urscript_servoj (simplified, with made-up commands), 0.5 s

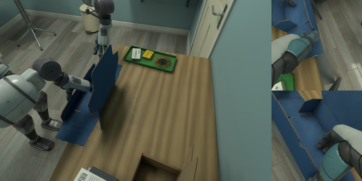R joints 66 39 -66 116 38 -79 40, 592 -46 834, -14 -12 -98, 87 46 -18, 95, tips 21 3 154, 29 119 154, 6 117 154. L joints 83 64 -78 107 83 -71 -38, 594 342 870, -8 40 -91, -18 90 41, 36, tips 72 -128 92, 38 -178 119, 6 -190 126. Torso joints 496. Base. Camera 972 -471 1529, -14 61 -78, 97 23 0
right: servoj([1.1433, 0.6801, -1.1540, 2.0317, 0.6591, -1.3733, 0.6927])
right: rq_move(52)
right: set_thumb([0.021, 0.003, 0.154])
right: set_index([0.029, 0.119, 0.154])
right: set_middle([0.006, 0.117, 0.154])
left: servoj([1.4471, 1.1232, -1.3558, 1.8633, 1.4447, -1.2317, -0.6674])
left: rq_move(179)
left: set_thumb([0.072, -0.128, 0.092])
left: set_index([0.038, -0.178, 0.119])
left: set_middle([0.006, -0.190, 0.126])
set_torso([0.496])
set_base([0.000, 0.000, 0.0000])

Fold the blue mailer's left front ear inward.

right: servoj([1.1538, 0.6648, -1.1648, 2.0029, 0.6854, -1.4093, 0.6822])
right: rq_move(51)
right: set_thumb([0.021, 0.000, 0.153])
right: set_index([0.030, 0.114, 0.155])
left: servoj([1.4025, 1.2567, -1.3932, 2.1049, 1.3887, -1.1794, -0.5706])
left: rq_move(180)
left: set_index([0.038, -0.177, 0.118])
set_torso([0.495])
set_base([0.000, 0.000, -0.0002])
